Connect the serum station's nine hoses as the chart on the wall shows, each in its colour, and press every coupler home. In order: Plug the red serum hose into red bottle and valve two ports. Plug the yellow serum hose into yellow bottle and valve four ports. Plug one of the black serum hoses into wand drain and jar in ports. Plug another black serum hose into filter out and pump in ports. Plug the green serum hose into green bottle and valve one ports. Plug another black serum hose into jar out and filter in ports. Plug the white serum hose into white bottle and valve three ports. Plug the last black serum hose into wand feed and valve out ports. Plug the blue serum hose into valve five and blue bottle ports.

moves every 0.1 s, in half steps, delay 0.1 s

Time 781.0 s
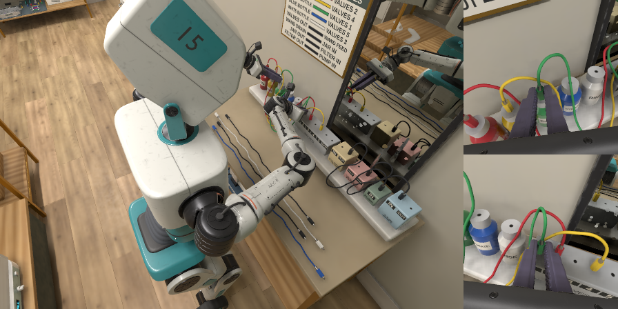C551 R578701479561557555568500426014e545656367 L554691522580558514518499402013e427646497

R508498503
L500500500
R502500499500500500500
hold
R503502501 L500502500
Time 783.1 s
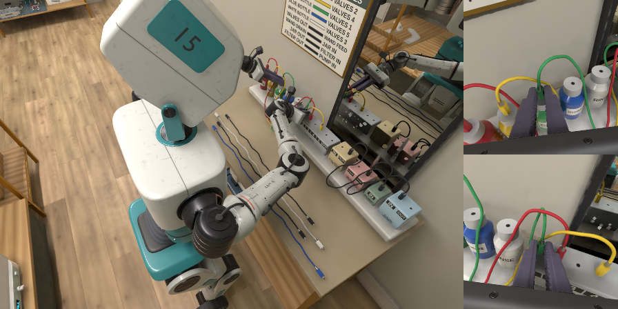C551 R580705481562554557568500427014e542659368 L556695523582555516519501402013e429648496

R503508501 L500506500
R502502499 L500500500
hold
hold
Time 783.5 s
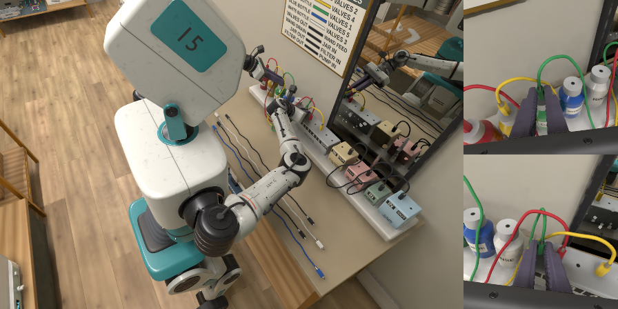C551 R580705481560557556568500427014e543658368 L556695523581557515518500402013e429647497

R502502499498500501515 L500500500500500500515
R502502499498500501510 L500500500500500500510
hold
hold
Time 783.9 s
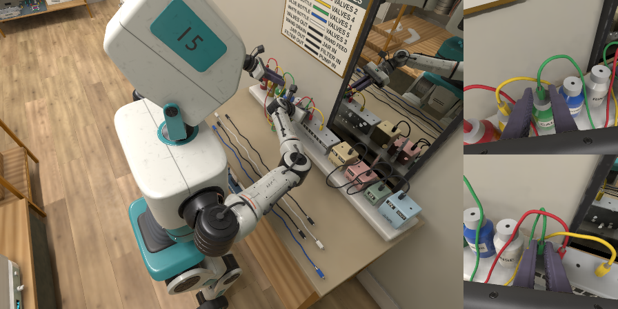C551 R580705480560557556568500427024e543658368 L556695523581557515518500402027e429647497

R497500499 L496498500
R481498486e513494488 L479498496
R466496470e524494475 L458496493501500502500
R452494455488492503500e531490470 L449496491505506511500
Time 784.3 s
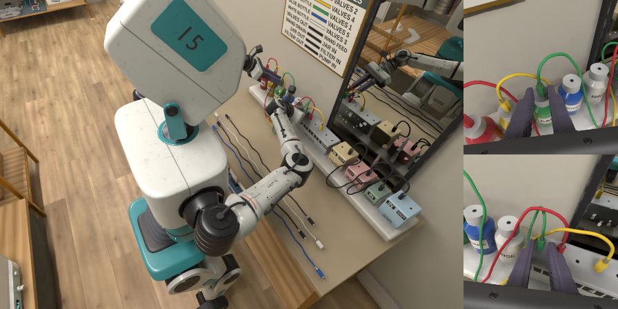C551 R577705478560557556568500427024e544657367 L553695522580557515518500402023e427646497

R441496444476486503500e531480470 L446494489510514520500
R437494441470482506500e527472476 L448494489512518525500
R435494442468480506500e522468480 L451496490514518529500
R437494441468480506500 L451496492514518529500
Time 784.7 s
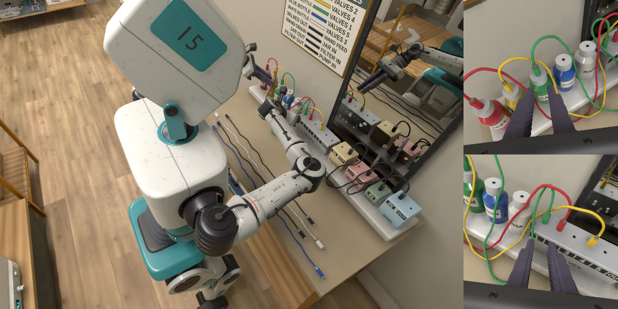C551 R565703466553568551576490435024e551654361 L541693520572568512508510401023e420643496

R441496440465482505500 L452496489512518530500
R446496436465482505500 L451498490512518530500
R454496428466480507500 L452500489514518529500
R468498422466480507500 L452502489514518529500
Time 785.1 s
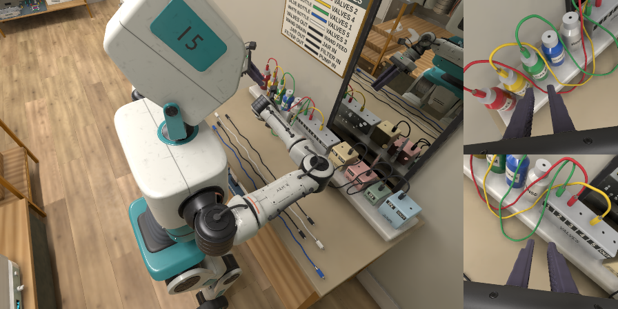C551 R552702453544580540584479451024e554648357 L531693518557581511491519402023e418641496

R481502417468480506500 L454504486514518529500
R496504415468480506500e520478468 L455508484512518530500
R509504415465480505500 L455510484512518530500
R517506415465482505500 L456514481514520529500
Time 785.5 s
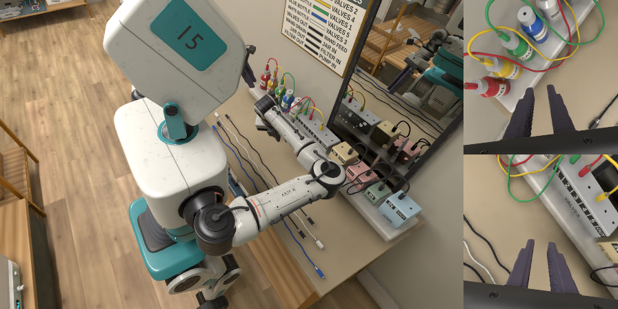C551 R550702435535590526592473470024e559644350 L520693515540591513473525407023e419639496

R521508418468482506497 L457518479514520529497
R523508419468480506500 L459520480514518529500
R525508419465480505500 L462524476514518529500
R525508417465482505500 L464528476512518530500
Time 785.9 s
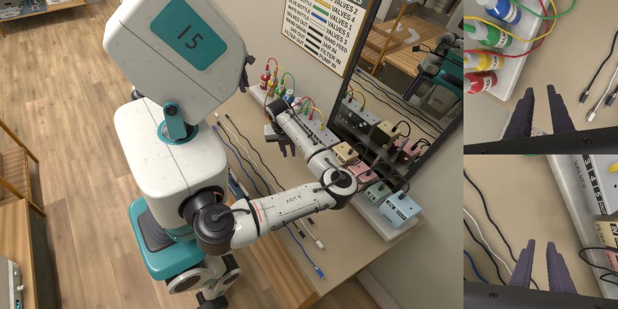C551 R555704416529595508596472491021e563642342 L511697510522596518454527415023e421638496

R523508417468482506500 L467530477512518530500
R523508417468480506500e510488470 L469532476514516529500
R523506417467480505500e507484474 L469532476514518529500e517500500
R523508419467482505500e505472476 L470536480514518529500e532502500
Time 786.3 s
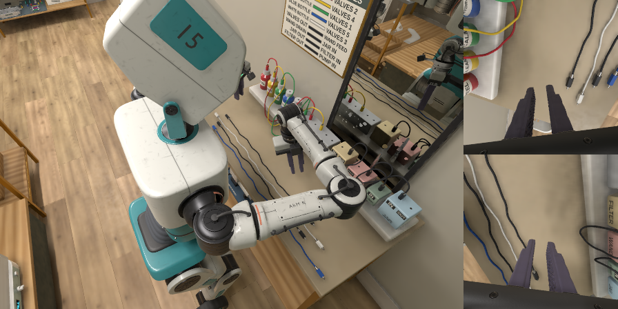C551 R560706398525596489596476512021e565640335 L504704505504596526438523425020e426639497

R523510419467482505500e504468477 L473538481514518529500
R523516419467482505500e503470480 L477538479514518529500
R522526422467482505500e502482484 L477540481514518529500
R521540429467482505500e501504497 L479544485514518529500
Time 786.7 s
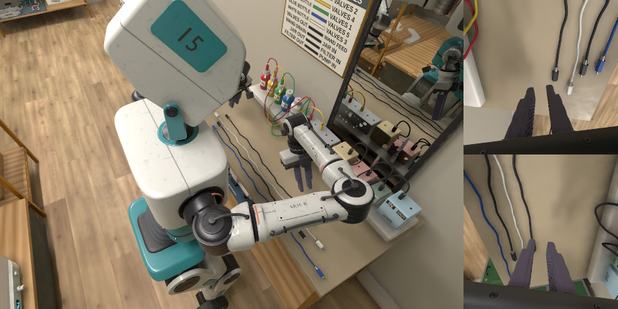C551 R565709381525592470594484530021e566634330 L498712500488592537424515437020e434640497

R518550439470482506500e500520506 L481546486511518528500
R512552454474484504500 L485540489510514524500
R507548469477486503500 L488532492510512520500
R503538481484490502500 L493524494508510514500
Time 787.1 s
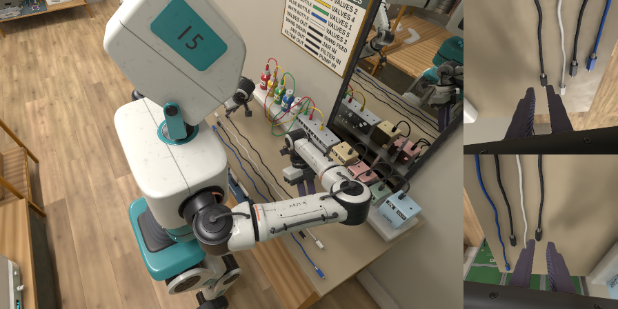C551 R568720369527585454589496545021e566637330 L494721498476585547415504448020e444643496

R504526490490492502500 L496516495504506509500
R502514495 L497508497
hold
L500500500500500500500
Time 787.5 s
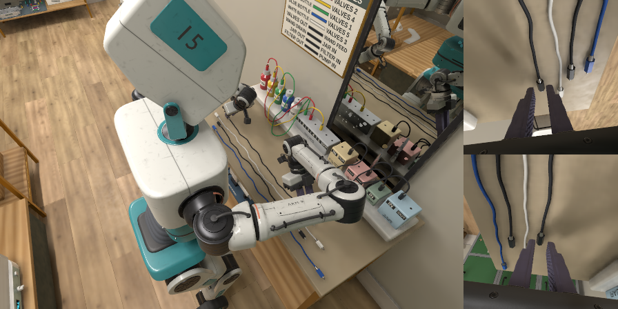C551 R569725366528582450587500549021e566641333 L493724497472582550413500451020e448645495

hold
R502502499 L501502502
R503514492 L496514510500498500500
R506526487500498500500 L490528517501496502500
R507530484 L490532517501496502500
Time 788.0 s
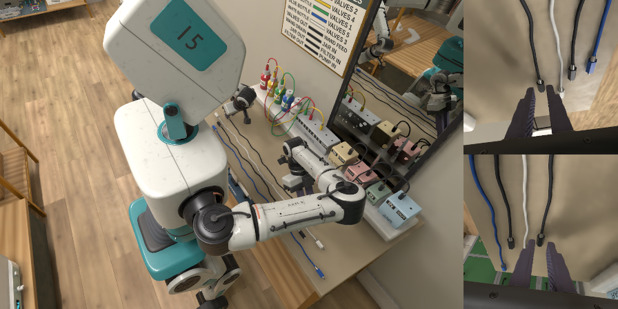C551 R569726366528582450587500549021e566641332 L493726498472582550413500451020e448646495

R507528486 L493528514
R505522491 L495520509
R501514497 L498514505
L501508502
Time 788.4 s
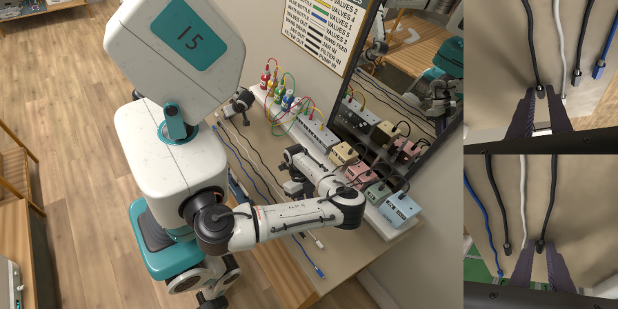C551 R571732363529582450587500550021e566644330 L491732501470581550414500449020e447648495

hold
R500504500
R500504500500500500480 L500504500497500499480
hold
hold
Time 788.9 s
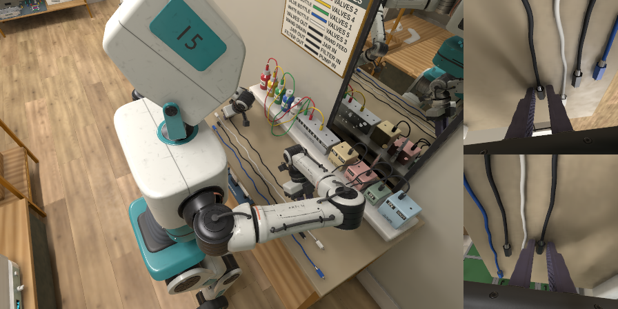C551 R571732363529582450587500550021e566645330 L491732501471582550414500449020e447648495

hold
hold
hold
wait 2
R503480501 L505480496
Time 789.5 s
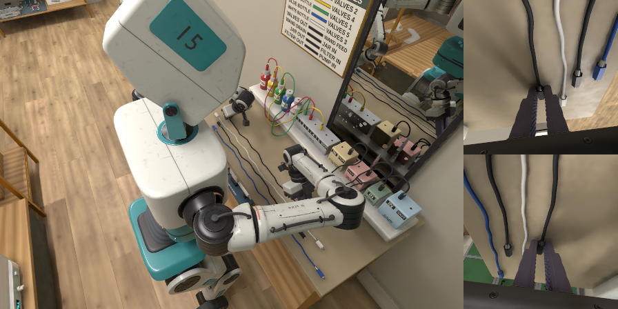C551 R571732363529582450587500550014e566645330 L491732501471582549414500449013e447648495

R504456500503502501500 L509454490
R508436499513508499500 L517426482496494491500
R513432495523514497500 L522412474492486480500
R518434491527516498500e505454427 L534414462488482475500
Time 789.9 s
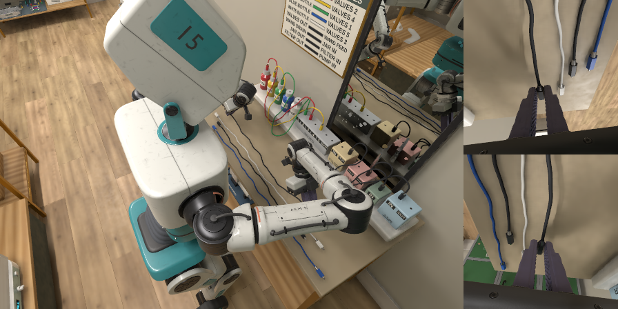C551 R572722363528585455589496546014e567640326 L494720498474584547415503447013e446645495

R523438488529518497500e500458420 L545426452487482473500e500468500
R528442484531520496500 L556444441487482473500e516476498
R534448478531520496500 L563460431486482471500e526486494
R541456473531518496500 L564476429486482471500e529492492
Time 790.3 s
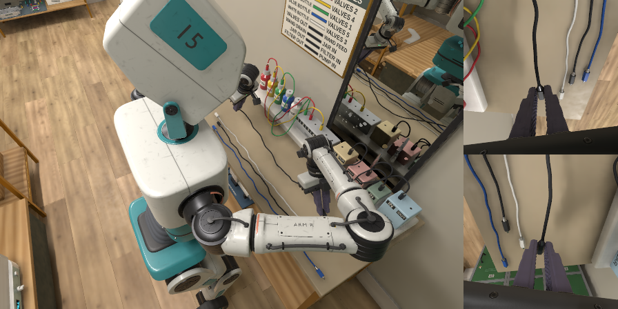C551 R576710360525592469593486533014e567631308 L503706489485592537424514436013e445639496

R543462468531518496500e476498404 L566482428486482471500
R546466464531518496500 L568482427486482471500e535498490
R548472463531518496500e467502412 L566486428486482471500
R549480461531520496500 L564490429486482471500
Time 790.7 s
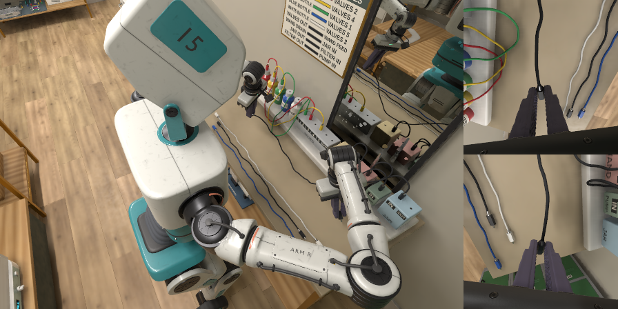C551 R586701354525596489596477516014e562630287 L517701473501596527438522425013e452637494

R550476463531520496500 L567484430486482471500
R548482459531518496500 L564488429486484471500
R549480461530518494500 L566486428485484469500
R549480461530518494500 L563486427485482469500
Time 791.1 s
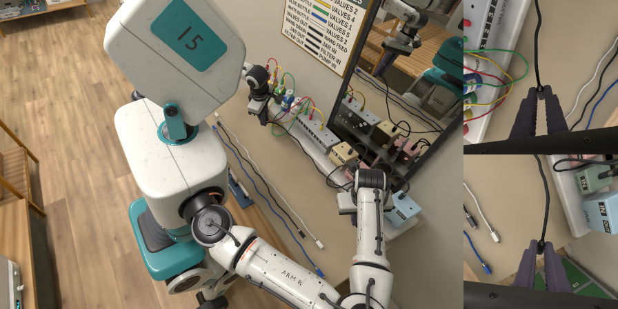C551 R598696344527596510596474493014e553633269 L534698455522596518456526414013e460638491

R552482464533518495500 L564486429486482471500
R554484469533520495500 L564488429486482471500
R557486477531520496500 L564488429488482470500
R560490489531518496500 L562488430488482470500
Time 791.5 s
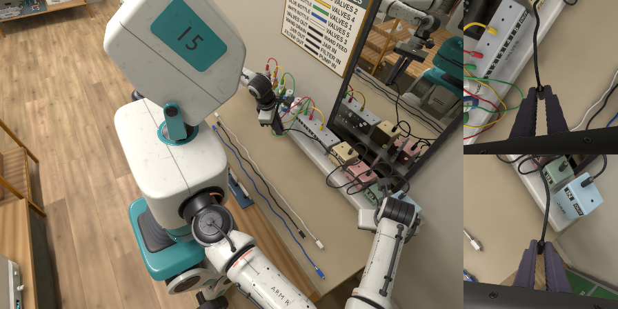C551 R608692337532591526593474475014e544637258 L546696441538592513472525407013e469640487

R561494501533518495500 L565488432486484471500
R557496513532520494500 L574492442485484469500
R552500522530520494500 L580496452485482469500
R547504531531518496500 L585502470486482471500e533524469
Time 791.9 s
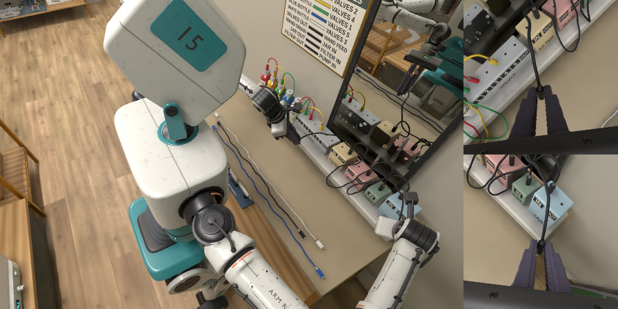C551 R623691338541580543587481455014e542638256 L563693426557581511492518402013e479645480

R545506536533518495500 L590506487488482470500e527524472
R543508537533518495500 L593510506487482468500
R541508537531518496500 L593512516487482468500
R543508541530518494500e519504516 L593512523489484472500
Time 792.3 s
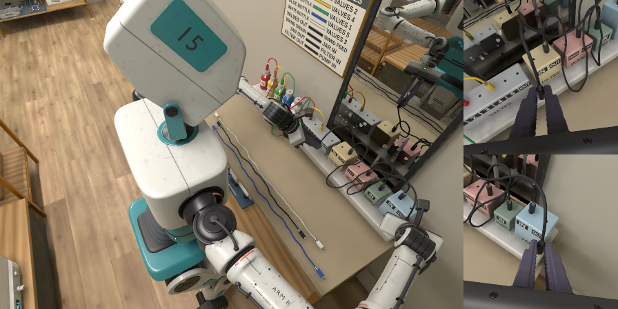C551 R632692345549567555579491440014e543640257 L583695424572568513510508401013e486651474

R543506543526516496500e522502523 L593512523490486476500
R544504545516510498500e534502536 L584510520493492483500
R545506547 L570506517
R537502539 L551502514
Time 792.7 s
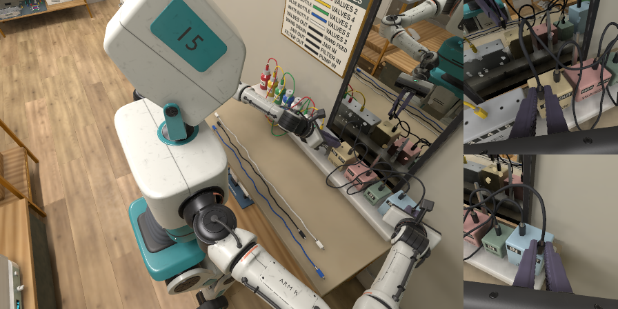C551 R642693355556557560573500432014e549641263 L602697428580558515519500402013e490658467

R523502525 L534500510
R511500511 L517500506
R504498505
hold
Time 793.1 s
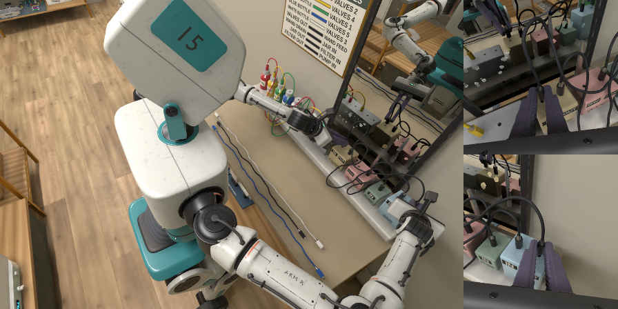C551 R647694360556557560573500432014e554642270 L608697429580558515518500402013e493658463

hold
hold
hold
hold
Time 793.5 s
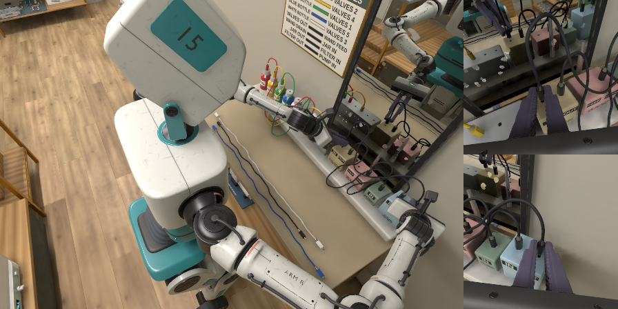C551 R647694360556557560573500432014e554642270 L608698429580558515518500402013e493658463

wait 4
R499502498 L501502502
R498504496 L499506503
R499508498 L498510501
R500510500 L499510498
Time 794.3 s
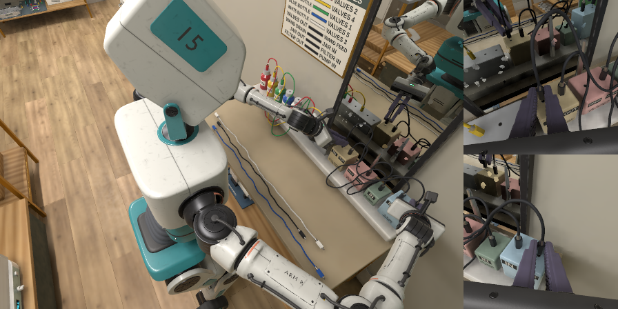C551 R647694360556557560573500432014e554642270 L608698430580558515518500402013e493658463

R500512500 L500512500
R500516500 L501516502
hold
L501512502
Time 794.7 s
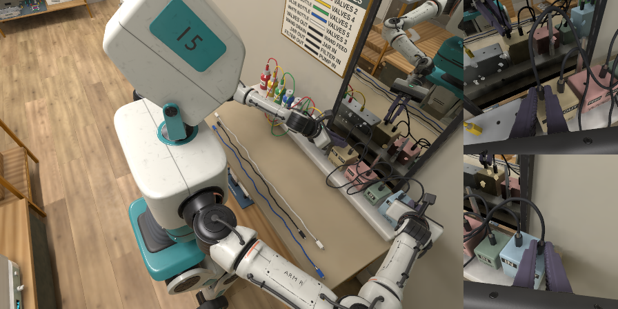C551 R646695360556556560573500432014e554642270 L608700429581557515518500402013e493659463

hold
hold
R500520500 L501522502
R500530500 L501530502e499504498
R500538500 L501536502
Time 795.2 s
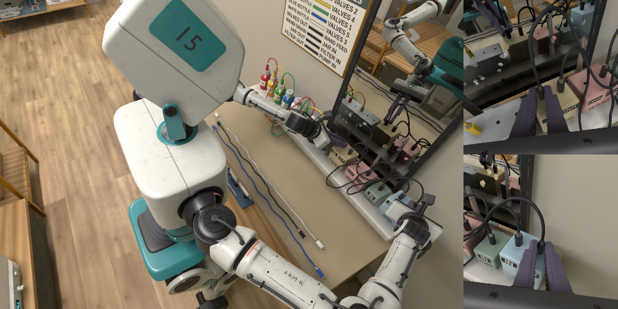C551 R646696360557556560573499432014e554643270 L608700429581556515518500402013e493660463

R500542500 L501538502
L501536502
L501534502
R500524500 L501524502
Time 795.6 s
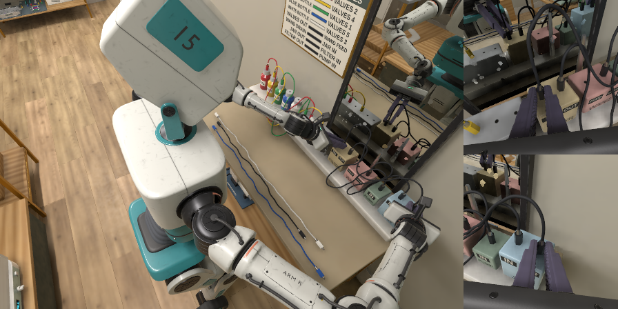C551 R646697360558554561573499432014e554643270 L608701429582555515518500402013e492660463

R500512500 L501514502
R500506500 L501508502
R500502500 L501502502
R500500500
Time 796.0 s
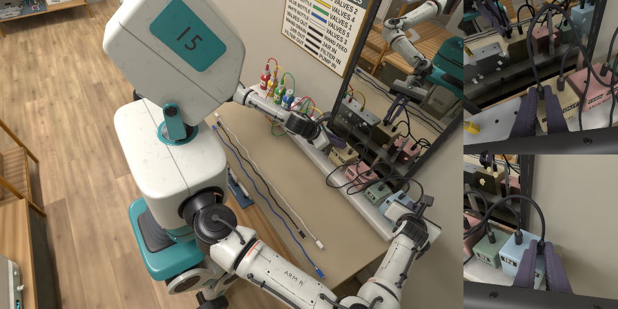C551 R646697360557556560573499432014e554643270 L608701429581556515518500402013e492660463

hold
hold
R499500498500500500515 L501502502501498502514
R499500498500500500510 L501502502501498502510
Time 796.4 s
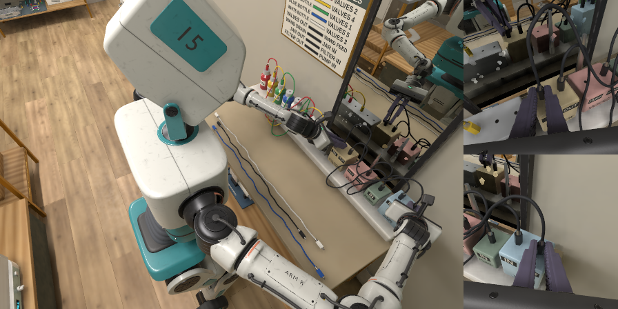C551 R646697360556557560573500432014e554643270 L608701429581557515518500402013e493659463

hold
L501502502500500500500
L500500500
hold
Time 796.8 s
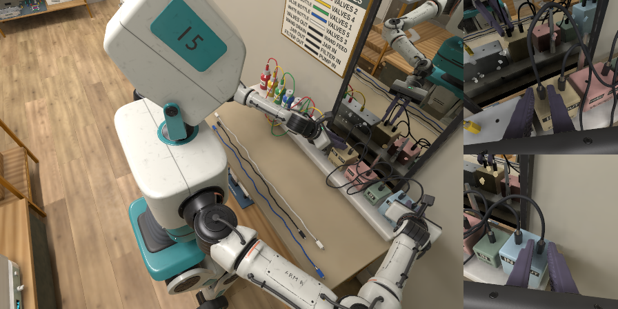C551 R646697359556557560573500432024e554643270 L608702430580558515519500402023e493659463

R493500492 L488498498
R478498477 L467496494
R463496463494496502500 L442494489502504506500e480492530
R456494455482490503500 L416492484509510516500e476476538
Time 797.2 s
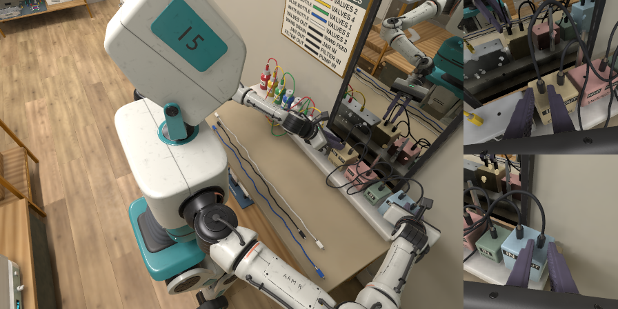C551 R643697356556558560573499432024e552643267 L603701429580558515518500402023e491660465

R456494455473484502500 L402494481512516523500e478466537
R457496457469482504500 L397496481512518530500
R459496456470480506500 L396494484513518532500
R459496456470480506500 L394492489515518531500
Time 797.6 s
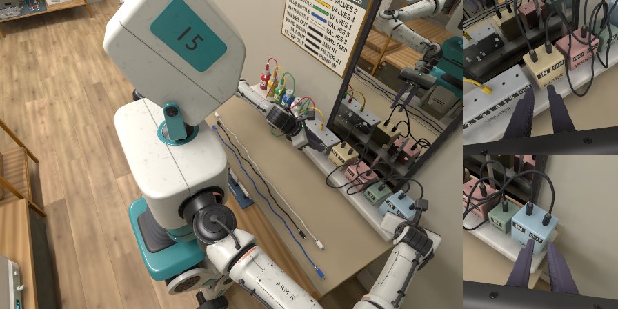C551 R634696346548570553581488442024e546640260 L582699425570570512506511401023e486654473

R457496457467482505500 L394496500515518531500
R457496457467482505500 L396500514513518532500e470462532
R456498460467482505500 L401504533513518532500
R455500462469480504500 L408506550515518531500
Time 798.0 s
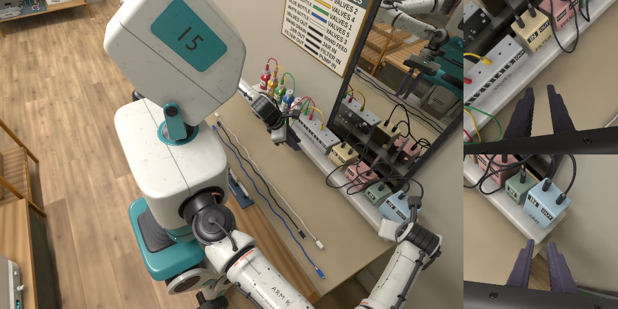C551 R624695336539582541588479458024e544639257 L559698426555583511489520403023e480647479

R450502468469480504500 L415508562515518531500
R445506477467482505500e499488503 L422510568513518532500
R443510487467482505500 L424510574513518532500
R441512494467482505500 L425512576514518529500
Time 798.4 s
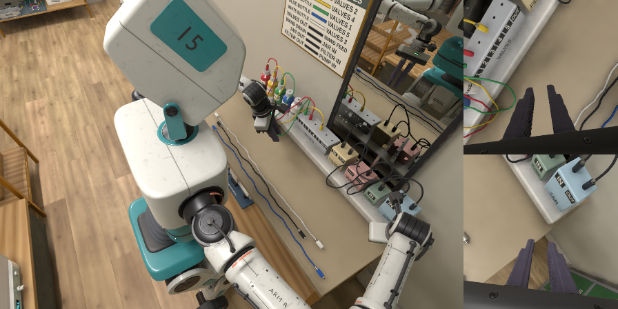C551 R613695330532591525594473477024e542638256 L541700440538592513471525408023e469642487

R442516502467482505497 L425512576514518529497
R444518512470482506500 L427510575515518531500
R445520518470482506500 L427510575515516531500
R446522522467482505500 L426512573514516529500
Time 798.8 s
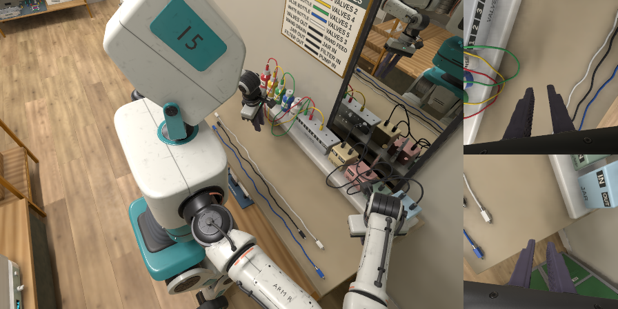C551 R600699331527596507596473496021e545636259 L525702456519596519453526416023e457640493

R448524525467482505500 L426512573514518529500e453488512
R450524527467482505500 L427510575514518529500
R451528524469482504500 L427510575514516529500
R451532524470482506500 L424512574515516531500
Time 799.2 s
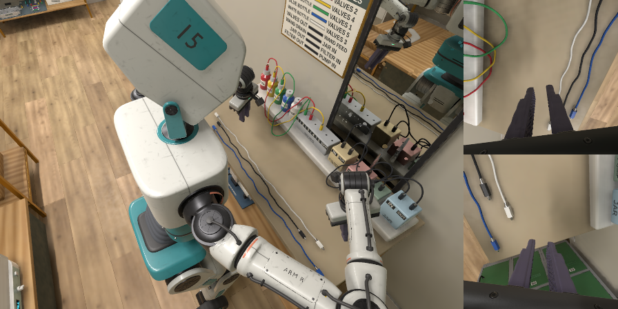C551 R589704336525596487596477516021e554634270 L508705472502596527437522426020e446638496

R455534522470482506500e539492579 L426514573515518531500
R457540522467482505500e537498586 L427518575514518529500e459500506
R463542519469482504500 L430528572514518529500
R466548518470482506500 L436542565514518529500
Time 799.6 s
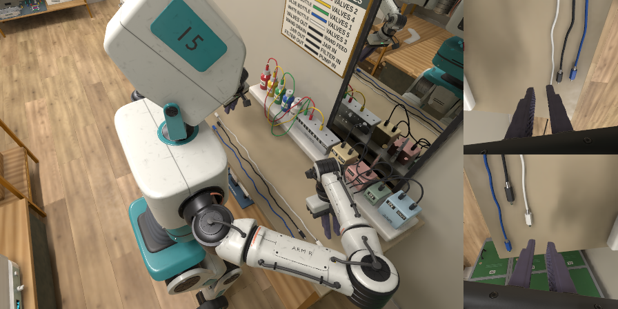C551 R579712341525591468593486534021e563633287 L492709489485592537423513437020e436639497

R473548513472482505500 L446556554513516527500
R479542511476484503500 L464558538511514521500
R486532508482490503500 L477550522509510516500
R491524504488492503500 L487538512506508510500
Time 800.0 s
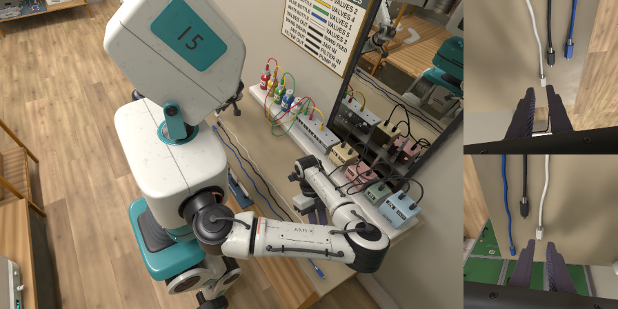C551 R574722344528584453588497547021e567638305 L482720499473584547415503447020e433642497

R494514502494494500500 L494524507505504507500
R498506501 L498510501
hold
hold
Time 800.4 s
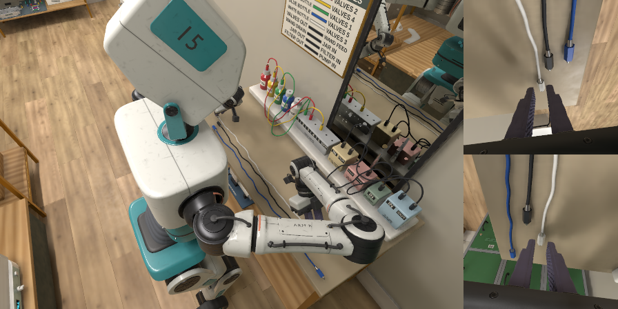C551 R573724344529582450587500550021e568641310 L480725500471581550414500449020e436645497

L500500500
R503508497 L498508505
R507522491500496500500 L492520512497498499500
R509530485 L489528515
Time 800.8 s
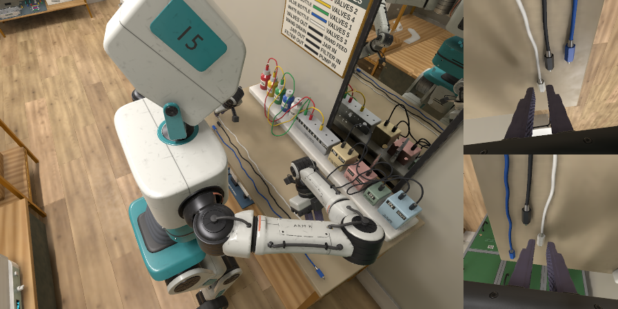C551 R573726344529582450587500550021e568641310 L480726501471582550414501449020e436645497

R509528485501498502500 L491530515
R506524489 L494524511
R504518494 L496516506
R499510498 L499510503
